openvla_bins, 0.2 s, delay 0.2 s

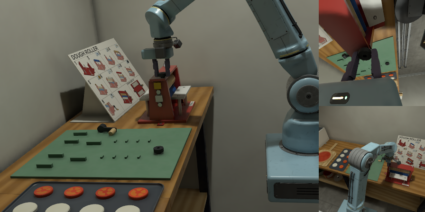R 24 -115 1377, 11 95 29, 93 1 -37, 30. Base. Camera 469, -11 -95 -29

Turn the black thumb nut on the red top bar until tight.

125 129 126 136 204 151 72 128 128 128
